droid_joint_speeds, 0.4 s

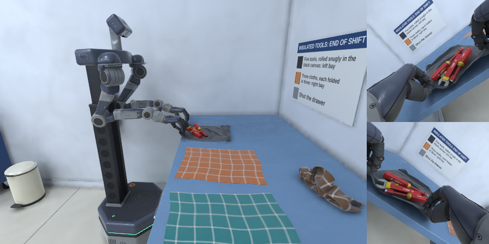R joints 29 -30 -37 115 -12 -24 -4, 430 -91 870, 49 7 -87, 87 7 49, 0, tips 15 46 122, 22 56 125, 4 56 124, -13 52 121, -28 55 110. L joints 30 -30 -35 116 -6 -24 -10, 430 101 869, 49 -7 -87, -87 6 -50, 0, tips 16 -45 122, 22 -56 126, 5 -53 124, -13 -50 121, -27 -52 109. Torso joints 602. Base. Camera 587 -1226 1282, -12 95 -30, 99 12 -4

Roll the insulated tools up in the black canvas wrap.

[-0.04, 0.05, 0.04, 0.10, 0.07, -0.18, -0.03, 1.00, 0.000, 0.000, 0.000, 0.000, 0.000, 0.000, 0.000, 0.000, 0.000, 0.000, 0.000, 0.000, 0.000, 0.000, 0.000, 0.04, 0.03, -0.04, 0.06, -0.02, -0.16, 0.02, 1.00, 0.000, 0.000, 0.000, 0.000, 0.000, 0.000, 0.000, 0.000, 0.000, 0.000, 0.000, 0.000, 0.000, 0.000, 0.000, 0.000, 0.000, 0.000, 0.000]
